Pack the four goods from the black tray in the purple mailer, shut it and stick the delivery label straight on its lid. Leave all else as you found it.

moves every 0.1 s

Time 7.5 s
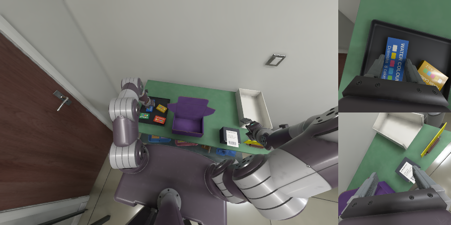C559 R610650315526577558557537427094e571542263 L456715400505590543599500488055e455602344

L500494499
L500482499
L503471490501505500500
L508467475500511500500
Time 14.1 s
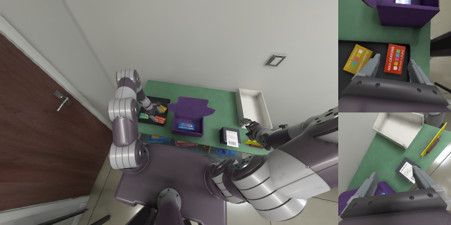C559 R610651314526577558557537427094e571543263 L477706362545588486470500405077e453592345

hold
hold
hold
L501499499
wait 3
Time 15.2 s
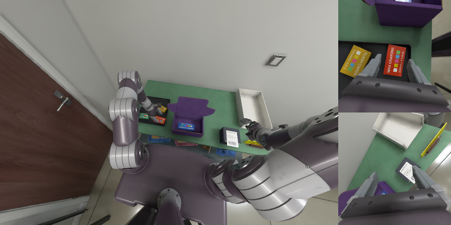C559 R610651314526577558557537427094e571543263 L479709361545588486470500405071e454594346

L504508498
L503508497
L503508497
L504508498500501500500
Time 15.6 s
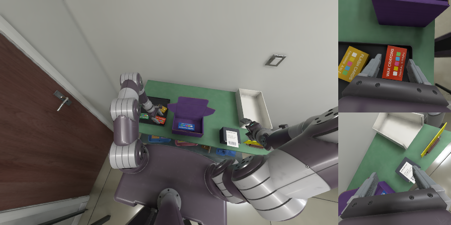C559 R610651314526577558557537427094e571543263 L480713361545588486470500405071e455597346

L504507498
L503506498500500500497
L502505498
hold
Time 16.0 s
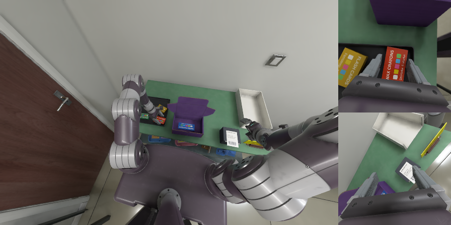C559 R610651314526577558557537427094e571543263 L481716360545588485470499405068e456600347

L500500499501500500497
hold
L499499499500500500497
hold
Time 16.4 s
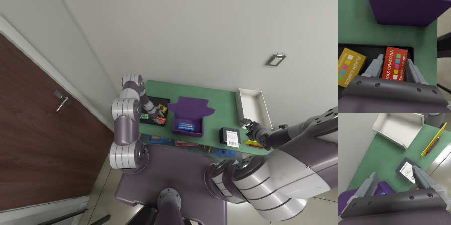C559 R610651314526577558557537427094e571543263 L481716360545588486469500405062e456600347

L500500499500500500497
hold
L500499499500500500497
hold
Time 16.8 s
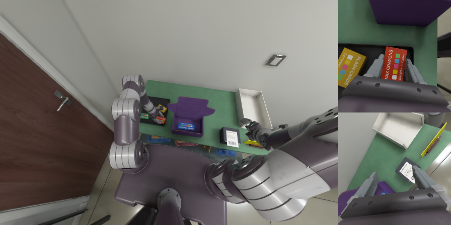C559 R610651314526577558557537427094e571543263 L481716360545588485469500405057e456600347

L499499500500500500497
hold
L500499499
L500497499
L500488499
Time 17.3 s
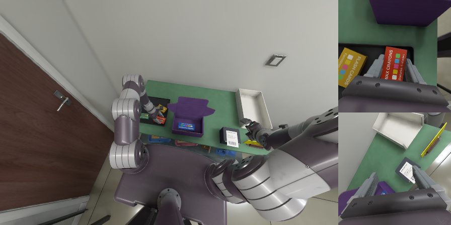C559 R610651314526577558557537427094e571543263 L481715360545588485469500405057e456600347

L501476498
L506465494500499500500
L512460488
L519459481500498500500
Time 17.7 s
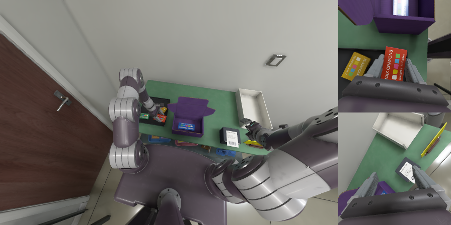C559 R610651314526577558557537427094e571543263 L484703358545588486471500404057e458587343

L526461476500497500500
L534468474500496500500
L540476474499496499500
L546487475499496499500
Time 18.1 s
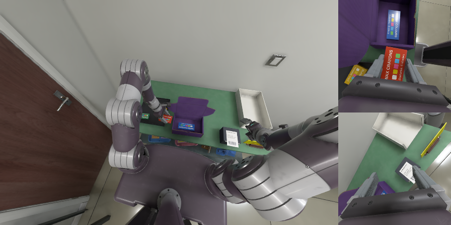C559 R610651314526577558557537427094e571543263 L497690349545588489476501403057e468573335

L549496479499496500500
L551500486500496500500
L553501491500497499500
L553503497500497499500
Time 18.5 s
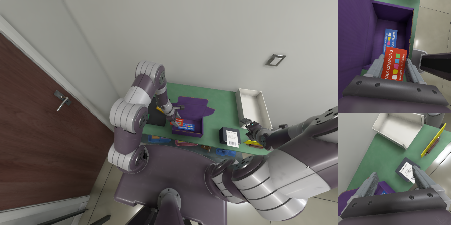C559 R610651314526577558557537427094e571543263 L518689342546589491481500402057e484572329

L551507501500496499500
Re499500500 L540517503e531519503
L525528503500498499500e523528508
L512537504e515535511
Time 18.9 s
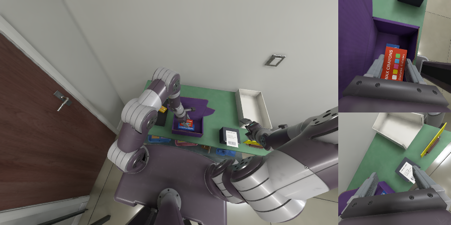C559 R610651315525577558557537427094e570543263 L535696344546588492485499401057e496580330

Re501500501 L504538503
L500531503
L499523501
L499517500
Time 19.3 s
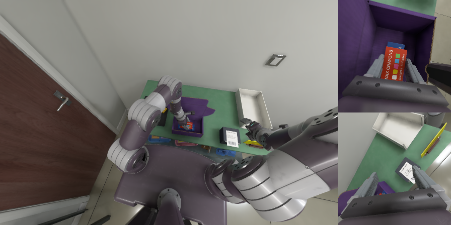C559 R610651314526577558557537427094e570543263 L536709345547588492485499401057e499593333

L499512500501500500500
L499507500
hold
hold
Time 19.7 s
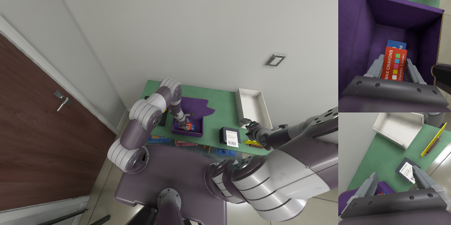C559 R610651314525577558557537427094e570543263 L537713345547588493485500401057e499596334

L499499499500500500515
L500496499
L500487499
L499476497
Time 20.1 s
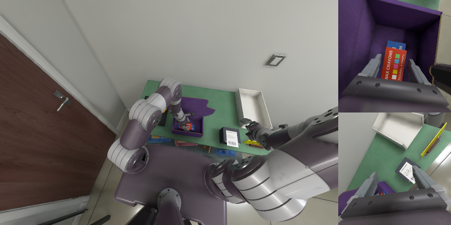C559 R610651314525577558557537427094e570543263 L537711345547588493485500401072e499594333

L497464495
L492458493500501500507
L476464496501502501500
L460475500501504502500
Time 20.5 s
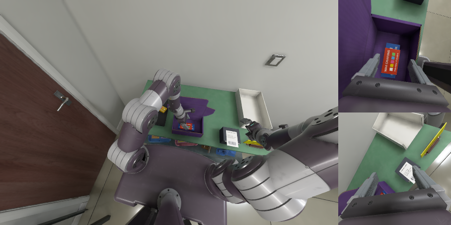C559 R610651314525577558557537427094e570543263 L534697343546588493485501401079e495579330

L450485503500506503500
L447492505500507504500
L446495506501507504500
L446496507501506504500
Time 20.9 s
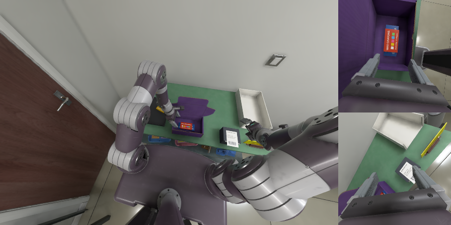C559 R610651314525577558557537427094e571543263 L512691345541591491476501403079e481573333

L445497509501506504500
L447500512501507504500
L450504519501508505500
L454508527502508505500
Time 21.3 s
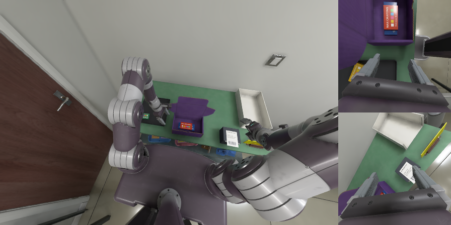C559 R610651314525577559557537427094e571543263 L492691349537592489468502405079e467572337

L462514534502507505500
L472517540502507505500
L482515546502507505500
L489511550502507505500
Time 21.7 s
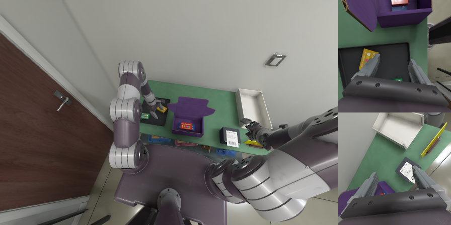C559 R610651314525577558557537427094e571543263 L478697367529595487456501410079e461581343

L497503551502507505500
L505498549502506505500
L508505541502505504500
L508516529502504503500
